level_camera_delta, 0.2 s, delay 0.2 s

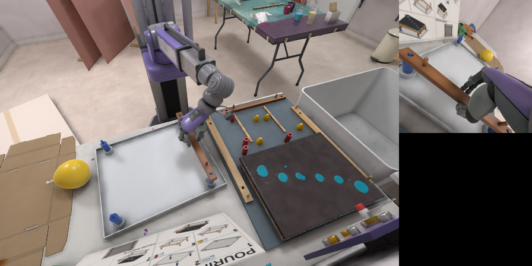R -41 559 432, -2 100 -2, -90 -2 -43, 29, tips 15 25 122, 23 70 123, 7 69 123, -8 30 75, -17 30 66. Base. Camera 639, -2 76 64, 100 3 0

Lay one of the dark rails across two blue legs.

R501497500500500500501t500500501i500500500m499501500r499501502l499502504 B500500500
